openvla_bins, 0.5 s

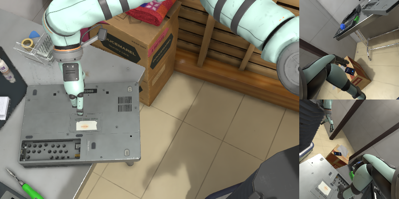R -163 -1 837, 0 48 88, 5 88 -48, 41, tips 13 3 98, 13 76 99, 5 37 62. L 166 352 841, 1 43 90, 94 -31 14, 81, tips 13 10 103, 18 -89 104, 3 -89 105. Camera 949, 0 -44 -90

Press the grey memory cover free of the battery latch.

128 128 129 128 128 128 130 128 128 128 128 128 128 128 128 128 128 142 156 128 128 128 255 128 128 128 128 128 128 128 128 128
